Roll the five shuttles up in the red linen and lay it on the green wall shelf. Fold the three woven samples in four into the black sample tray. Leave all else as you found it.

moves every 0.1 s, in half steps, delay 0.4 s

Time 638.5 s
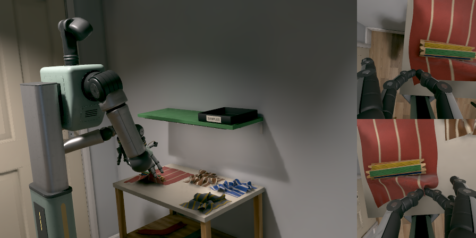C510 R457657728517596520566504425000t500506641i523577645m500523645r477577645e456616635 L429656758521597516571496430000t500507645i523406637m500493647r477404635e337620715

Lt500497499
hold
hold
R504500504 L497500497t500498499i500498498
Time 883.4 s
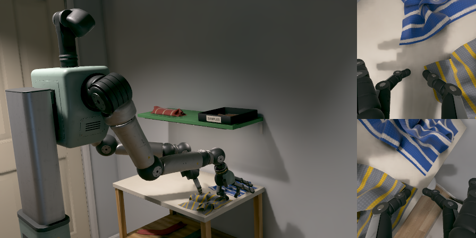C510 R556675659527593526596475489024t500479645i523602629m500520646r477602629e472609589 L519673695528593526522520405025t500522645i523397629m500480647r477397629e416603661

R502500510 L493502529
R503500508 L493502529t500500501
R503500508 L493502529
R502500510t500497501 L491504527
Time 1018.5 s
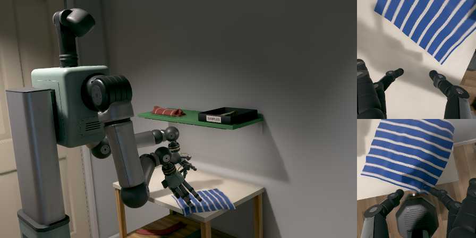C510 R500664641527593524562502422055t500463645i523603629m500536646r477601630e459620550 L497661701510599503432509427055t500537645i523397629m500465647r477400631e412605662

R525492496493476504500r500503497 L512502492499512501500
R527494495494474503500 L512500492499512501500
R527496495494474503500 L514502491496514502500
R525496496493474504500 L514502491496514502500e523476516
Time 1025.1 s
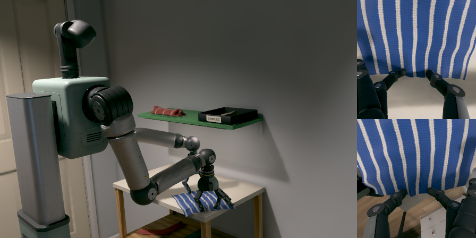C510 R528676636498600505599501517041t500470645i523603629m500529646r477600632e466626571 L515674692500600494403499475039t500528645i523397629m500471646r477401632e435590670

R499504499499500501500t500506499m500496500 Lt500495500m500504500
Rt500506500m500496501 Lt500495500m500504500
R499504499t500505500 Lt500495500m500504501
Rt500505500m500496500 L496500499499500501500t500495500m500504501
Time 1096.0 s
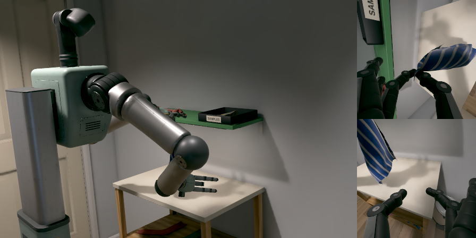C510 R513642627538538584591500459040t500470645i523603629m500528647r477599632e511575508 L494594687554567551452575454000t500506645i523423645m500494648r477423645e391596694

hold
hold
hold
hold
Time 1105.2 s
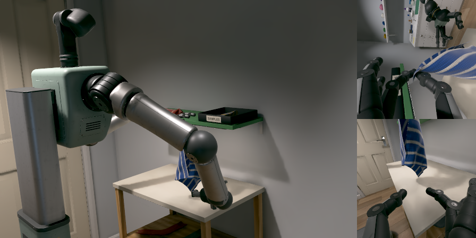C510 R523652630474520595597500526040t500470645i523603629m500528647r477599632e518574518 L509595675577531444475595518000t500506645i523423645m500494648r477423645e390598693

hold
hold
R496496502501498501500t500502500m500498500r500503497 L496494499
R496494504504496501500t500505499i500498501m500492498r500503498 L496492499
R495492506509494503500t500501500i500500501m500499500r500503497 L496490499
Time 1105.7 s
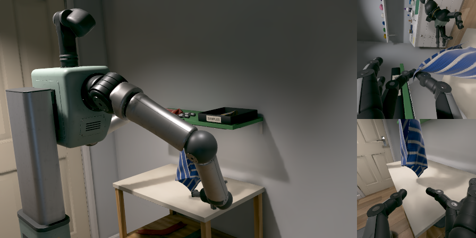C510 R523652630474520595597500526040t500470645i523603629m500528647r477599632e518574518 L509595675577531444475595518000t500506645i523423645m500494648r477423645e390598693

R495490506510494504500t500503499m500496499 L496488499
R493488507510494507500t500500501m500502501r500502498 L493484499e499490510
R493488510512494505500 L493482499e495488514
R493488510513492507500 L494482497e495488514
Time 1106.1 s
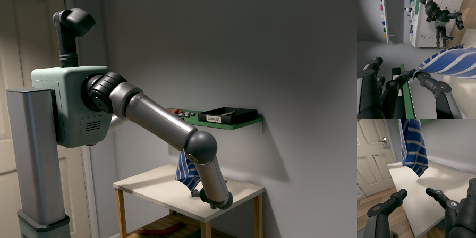C510 R522652631472518594596500528034t500472644i523601630m500524646r477600632e517575519 L509594675576531443475595519000t500506645i523423645m500494648r477423645e390598693

R492488509513492507500 L494482497e498488514
R493486507513492507500m500501500 L494482497e499490510
R493486507513492507500 L494482497
R495488509512494505500 L494484497
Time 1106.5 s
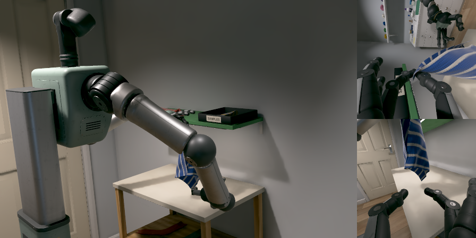C510 R521649633467509594594501533035t500473645i523602629m500525646r477602629e516579523 L509591675577531444475595519000t500506645i523423645m500494648r477423645e389596696

R493488510512494505500 L494484497
R493486510513492507500 L494482497
R492486509513492507500 L494482497
R492488509514492505500 L494482497
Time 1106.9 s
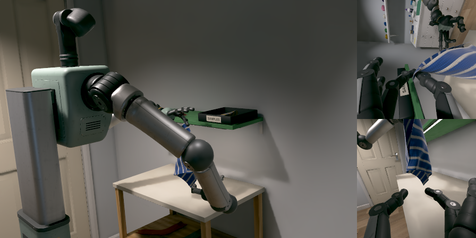C510 R520647634461498592592503539036t500472645i523602629m500526647r477602629e514584526 L508587674576531444475595519000t500506645i523423645m500494648r477423645e388594697

R492488509514492505500 L494482497
R493486510513492507500 L494482497
R493486510513492507500 L494484497
R492488509512494505500 L494484497
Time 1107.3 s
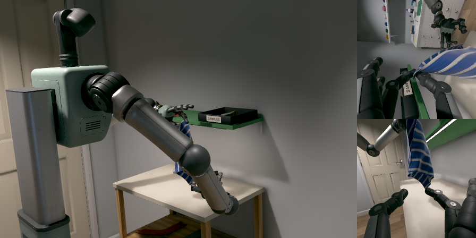C510 R519644636456487589590503544036t500472645i523602629m500526647r477602629e512589531 L507584673577531444475595518000t500506645i523423645m500494648r477423645e389593698

R492486509512494505500 L494484497e498488514
R493486507513492507500 L496484496e494484519
R493486510513492507500 L494486497e495486514
R493486510513492507500e489516536 L496490499e499492507
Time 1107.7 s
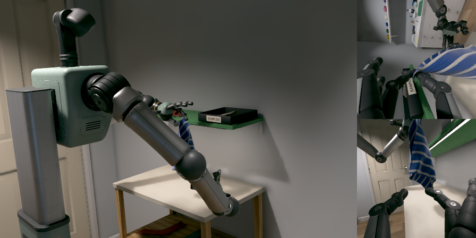C510 R518642638452476584587502550036t500472645i523602629m500526647r477602629e508594537 L507580673577531444475595518000t500506645i523423645m500494648r477423645e389592699

R493486510513492507500 L496494499
R493486507512494505500
R493490504510494504500
R494492503507496504500
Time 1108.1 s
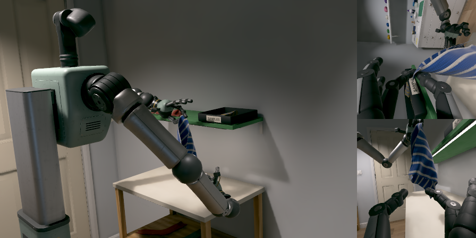C510 R517639640449466579584501555036t500472645i523602629m500526647r477602629e506598543 L506577673577531444475595519000t500506645i523423645m500494648r477423645e388590702

R497494503504498501500
R496496502
hold
hold
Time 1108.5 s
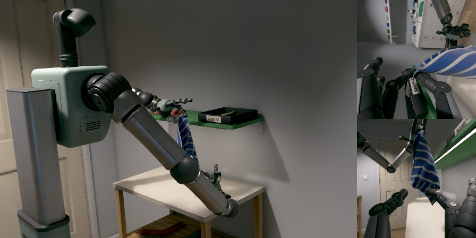C510 R516637641447458573581500559036t500472645i523602629m500526647r477602629e504600549 L506577672576531443475595518000t500506645i523423645m500494648r477423645e388590702

hold
R496498502
R493496504
R489494509
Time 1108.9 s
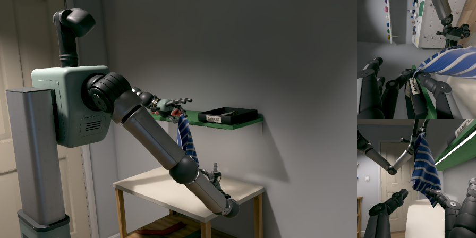C510 R516636642447457573581500559036t500472645i523602629m500526647r477602629e504600550 L506577672576531443475595518000t500506645i523423645m500494648r477423645e388590702

R486494512
R485494513
R485492513
R484490515
R484490515
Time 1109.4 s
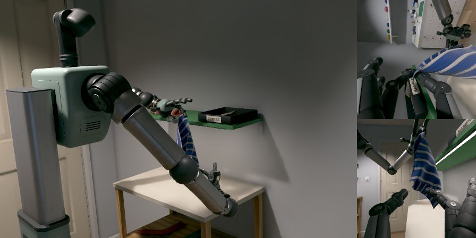C510 R514636643447457573581500559036t500472645i523602629m500526647r477602629e504600550 L506577673576531443475595518000t500506645i523423645m500494648r477423645e388590702

R485490513
R485490513
R485490513
R485490513
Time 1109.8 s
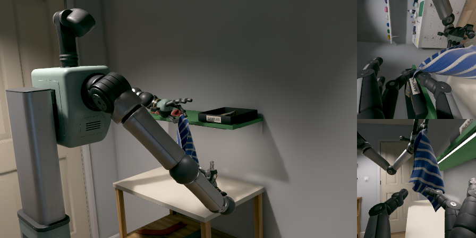C510 R511634647447457573581500559036t500472645i523602629m500526647r477602629e504600549 L506577673576531443475595518000t500506645i523423645m500494648r477423645e388590702

R485488513
R486486515
R488486513
R490484510
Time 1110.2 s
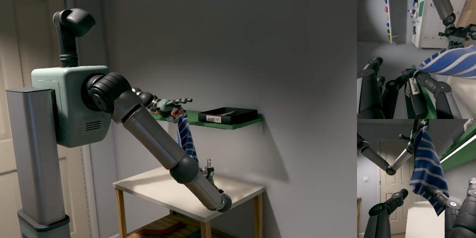C510 R509633650447457573581500559036t500472645i523602629m500526647r477602629e504600549 L506577673576531443475595518000t500506645i523423645m500494648r477423645e388590702

R490484507
R492486506
R494488503
R496490502
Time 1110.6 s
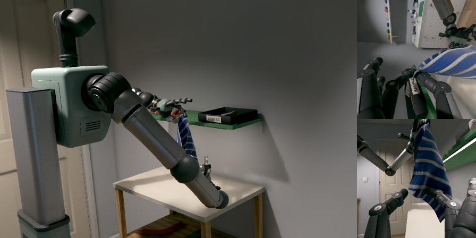C510 R506630653447457573581500559036t500472645i523602629m500526647r477602629e505599548 L506577673576531443475595518000t500506645i523423645m500494648r477423645e388590702

hold
hold
hold
hold
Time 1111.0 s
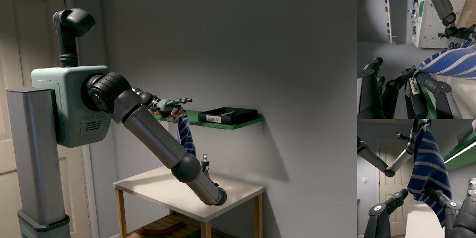C510 R505628654447457573581500559036t500472645i523602629m500526647r477602629e506598547 L506577673576531443475595518000t500506645i523423645m500494648r477423645e388590702

hold
R499498499
hold
hold
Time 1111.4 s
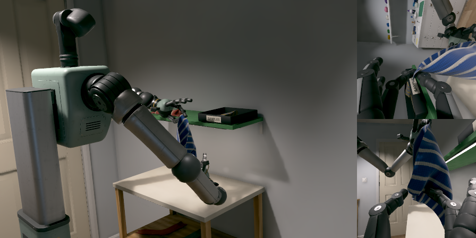C510 R505627655447457573581500559036t500472645i523602629m500526647r477602629e506598547 L506577673576531443475595518000t500506645i523423645m500494648r477423645e388590702

hold
hold
hold
hold
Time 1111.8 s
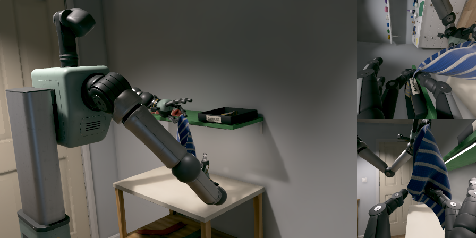C510 R505627655447457573581500559036t500472645i523602629m500526647r477602629e506598547 L506577673576531443475595518000t500506645i523423645m500494648r477423645e388590702

hold
hold
hold
hold
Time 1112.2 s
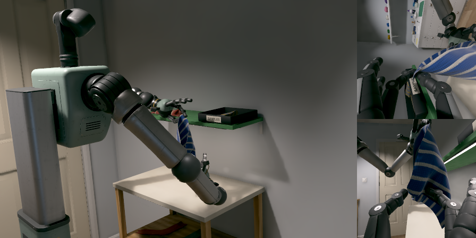C510 R505627655447457573581500559036t500472645i523602629m500526647r477602629e506598547 L506577673576531443475595518000t500506645i523423645m500494648r477423645e388590702

hold
R500502497t500504500m500497500
R503506494t500505499m500494499
R504512490t500513496i500496504m500482494r500495504
R504516487t500520492i500494505m500471488r500494505
R502518489t500517494i500494505m500477491r500494505
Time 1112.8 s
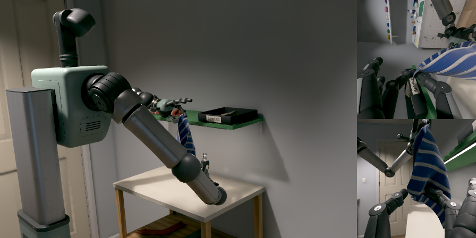C510 R505627655447456573581500559036t500473645i523602629m500526647r477602629e506599547 L506577673576531443475595518000t500506645i523423645m500494648r477423645e388590702

R501520493t500508498i500494505m500492498r500494505
R498520496t500490504i500505495m500518508r500505496
R496520499t500487504m500519507
R494518500i500504496
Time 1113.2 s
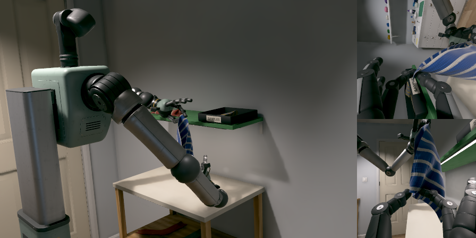C510 R506631653447457573581500559000t500487641i523598633m500504639r477598633e505600549 L506577673576531443475595518000t500506645i523423645m500494648r477423645e388590702

Ri500504496
R497500500t500497501m500503501
Ri500504496
hold
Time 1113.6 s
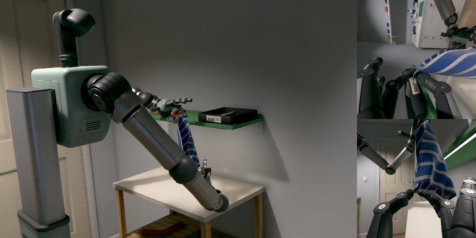C510 R506636652447457573581500559019t500481644i523598633m500517645r477601631e502602552 L506577673576531443475595518000t500506645i523423645m500494648r477423645e388590702

hold
hold
hold
Ri500504497
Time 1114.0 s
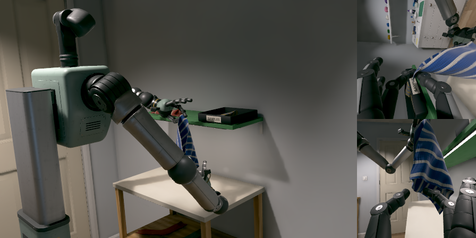C510 R506636652447457573581500559028t500476645i523598634m500522647r477602630e502602553 L506577673576531443475595518000t500506645i523423645m500494648r477423645e388590702

hold
hold
Ri500504496
hold
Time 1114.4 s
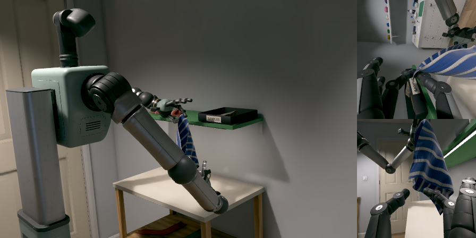C510 R506636652447457573581500559028t500476645i523597634m500522647r477602630e502602553 L506577673576531443475595518000t500506645i523423645m500494648r477423645e388590702

Ri500504497
Ri500503498
Ri500503497
hold
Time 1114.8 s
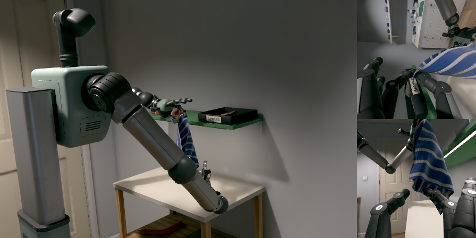C510 R506636652447457573581500559028t500476645i523600632m500522647r477602630e502602553 L506577673576531443475595518000t500506645i523423645m500494648r477423645e388590702

Ri500502498
hold
hold
hold
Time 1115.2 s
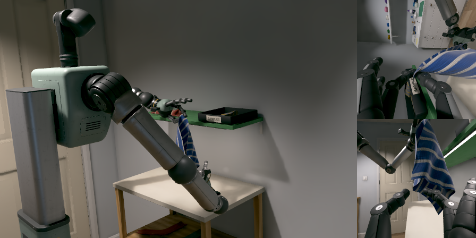C510 R506636652447457573581500559028t500476645i523601631m500522647r477602630e502602553 L506577673576531443475595518000t500506645i523423645m500494648r477423645e388590702

hold
hold
hold
hold
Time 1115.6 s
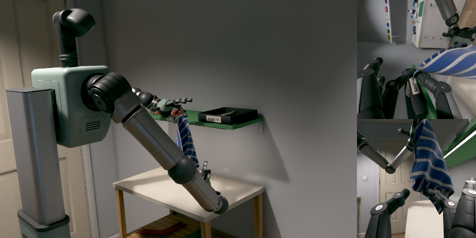C510 R506636652447457573581500559028t500476645i523601631m500522647r477602630e502602553 L506577673576531443475595518000t500506645i523423645m500494648r477423645e388590702

hold
hold
hold
hold
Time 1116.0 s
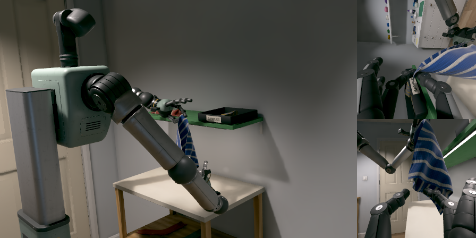C510 R506636652447457573581500559028t500476645i523601630m500522647r477602630e502602553 L506577673576531443475595518000t500506645i523423645m500494648r477423645e388590702

hold
hold
hold
hold
